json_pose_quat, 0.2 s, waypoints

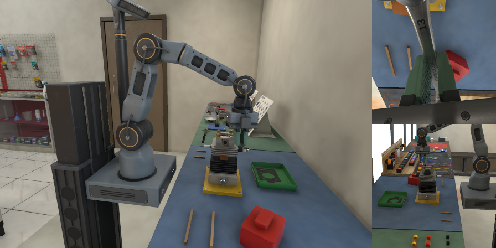R 454 -20 226, 0 -1 -100, 97 23 0, 13. Base. Camera 382 -715 456, -16 96 -25, 99 17 1
{"arm": {"position": [0.454, -0.020, 0.226], "rotation": [0.002, 0.620, 0.785, -0.003], "gripper": 0.013}, "base": [0.000, 0.000, 0.000]}

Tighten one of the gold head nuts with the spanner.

{"arm": {"position": [0.441, -0.023, 0.226], "rotation": [0.002, 0.673, 0.739, -0.003], "gripper": 0.000}}
